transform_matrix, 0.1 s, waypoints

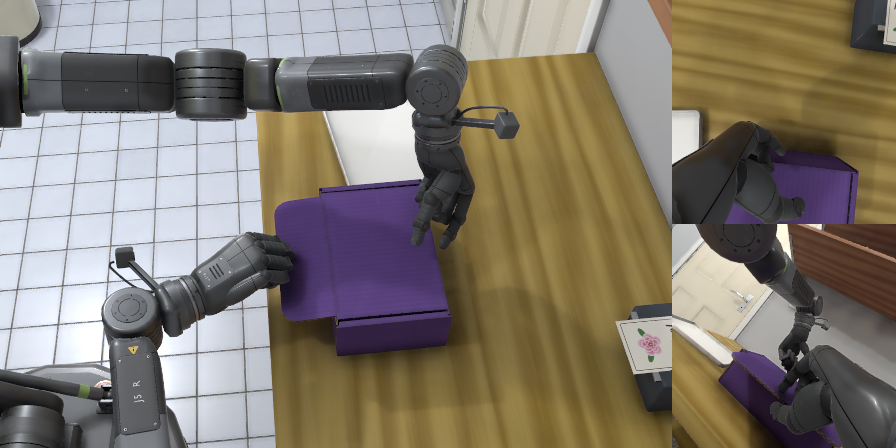R 464 88 77, 64 38 -67, 58 34 74, 5, tips 15 32 125, 15 61 126, 6 43 75, -10 40 66, -21 39 59. L 672 107 102, -35 -66 -66, -58 -40 71, 39, tips 15 -9 125, 15 -84 126, 6 -44 74, -10 -40 66, -21 -39 60. Base. Camera 521 -549 1013, 2 60 -80, 100 -3 0
right matrix: -0.510 0.579 0.636 0.464 0.860 0.341 0.379 0.088 0.002 0.740 -0.672 0.077; gripper: 0.005; thumb: 0.015 0.032 0.125; index: 0.015 0.061 0.126; middle: 0.006 0.043 0.075; ring: -0.010 0.040 0.066; little: -0.021 0.039 0.059
left matrix: 0.736 -0.581 -0.348 0.672 -0.632 -0.403 -0.662 0.107 0.244 0.707 -0.663 0.102; gripper: 0.039; thumb: 0.015 -0.009 0.125; index: 0.015 -0.084 0.126; middle: 0.006 -0.044 0.074; ring: -0.010 -0.040 0.066; little: -0.021 -0.039 0.060
base: 0.000 0.000 0.000

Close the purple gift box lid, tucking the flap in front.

right matrix: -0.510 0.580 0.636 0.464 0.860 0.342 0.378 0.088 0.002 0.740 -0.673 0.076; gripper: 0.004; thumb: 0.015 0.033 0.124; index: 0.015 0.059 0.125
left matrix: 0.736 -0.581 -0.348 0.672 -0.631 -0.403 -0.662 0.107 0.244 0.707 -0.663 0.103; gripper: 0.040; index: 0.015 -0.083 0.126; middle: 0.006 -0.044 0.073; ring: -0.010 -0.041 0.064
